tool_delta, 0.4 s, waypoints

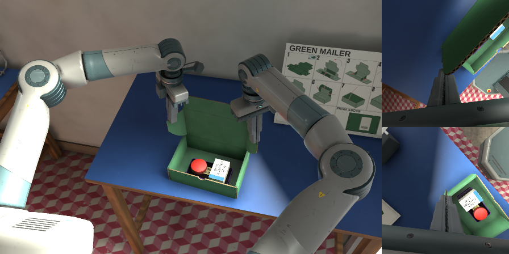R 141 883 690, 6 100 -6, -92 4 -39, 2. L -114 884 785, -9 100 0, 46 4 -88, 2. Base. Camera 1080, -5 76 64, 100 6 0

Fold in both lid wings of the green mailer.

R501537511496487578498 L498538511496513422499 B500500500
